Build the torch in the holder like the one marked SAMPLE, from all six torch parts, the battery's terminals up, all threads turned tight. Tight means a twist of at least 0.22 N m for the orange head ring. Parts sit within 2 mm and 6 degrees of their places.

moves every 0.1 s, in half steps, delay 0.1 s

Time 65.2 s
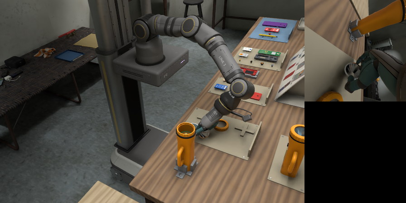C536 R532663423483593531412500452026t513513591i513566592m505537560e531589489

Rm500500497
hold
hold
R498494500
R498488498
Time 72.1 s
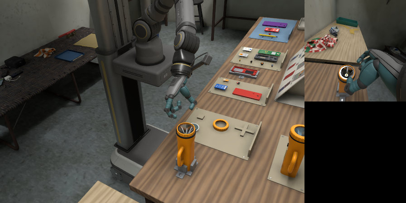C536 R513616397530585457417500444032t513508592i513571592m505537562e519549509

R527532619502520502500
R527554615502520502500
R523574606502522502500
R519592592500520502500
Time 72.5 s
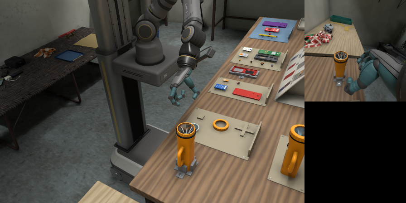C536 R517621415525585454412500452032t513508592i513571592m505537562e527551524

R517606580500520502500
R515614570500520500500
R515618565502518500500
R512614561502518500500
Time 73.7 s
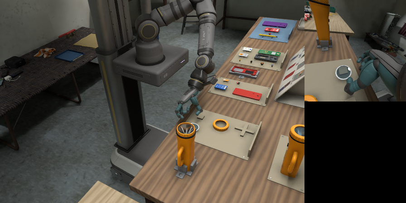C536 R522658439514586451404500472032t513508592i513571592m505537562e543573534

hold
R500498498
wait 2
R499498496
hold
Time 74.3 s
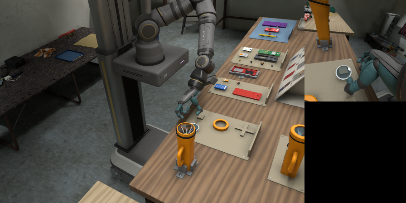C536 R522658439514586451404500472032t513508592i513571592m505537562e543572534

hold
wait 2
R504512487
R506524477
R509536466
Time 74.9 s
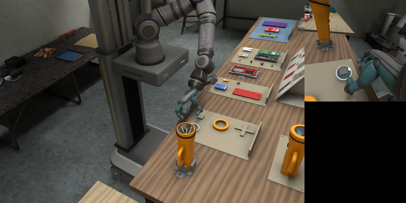C536 R522658438514586451404500472032t513508592i513571592m505537562e544574533

R511538466
R508536474
R505528483
hold
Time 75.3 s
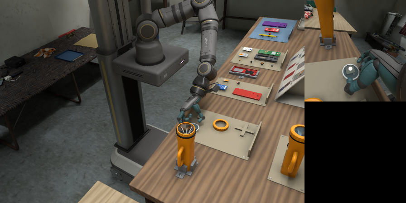C536 R523664433514586451404500472032t513508592i513571592m505537562e545579528

R499508496
hold
hold
hold
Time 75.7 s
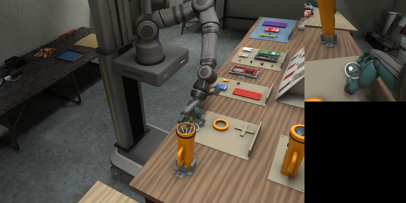C536 R523666432514586451404500472032t513508592i513571592m505537562e545580527

Rt501505498i501495499
hold
Rt500504499
Rt500505500i500495500
Rt499501500i500498500
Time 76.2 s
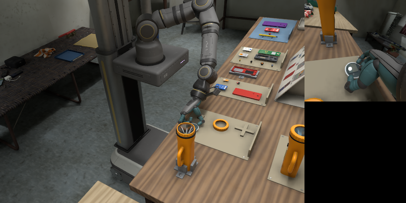C536 R523666432514586451404500472026t513513591i513566591m505537562e545580527

Rt500504499i500496499m500500498
Rt500505499i501495499m500500497
hold
Rm500500497
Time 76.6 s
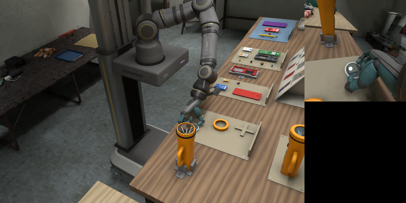C536 R523665432514586451404500472026t513513591i513566592m505537560e545580527

Rm500500497
hold
Rm500500497
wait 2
Rm500500498
hold
R500502500
Rm500501499
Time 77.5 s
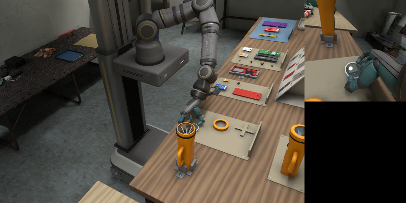C536 R523666432514586451404500472027t514513591i514566592m505538553e545580527

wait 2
R500490498
R500478498
R498452490500498500500
R495430483500494500500
R491406467500490500500
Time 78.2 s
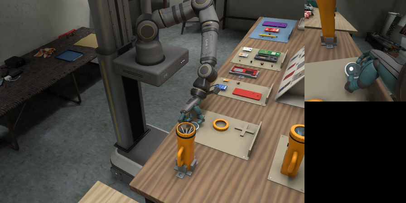C536 R523661432515586451404500472027t513513591i514566592m505538553e544576528

R486386454500484500500e457416485
R484374442500482500500
R482368436500480500500
R480372426500480500500
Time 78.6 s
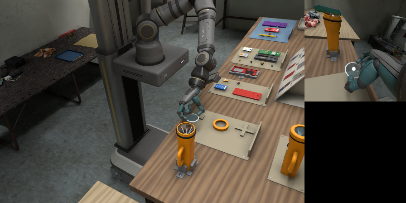C536 R522644425519586452407500464027t513513591i514566592m505538553e537562525

R476380417500478500500
R473398399500476500500
R469418385498476500500
R465446374498478500500
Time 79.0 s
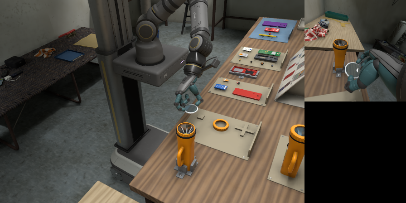C536 R518626412524586455412500453027t513513591i514566592m505538553e526553516

R465470374498478500500
R470490391500482498500
R478500416500486498500
R488504449
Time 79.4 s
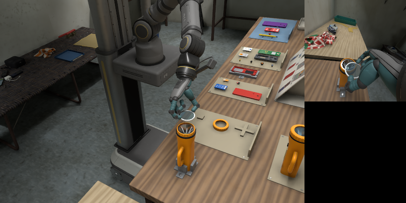C536 R513620393529586458418500443027t513513591i514566592m505538553e518554501

Rt501505499
hold
hold
hold
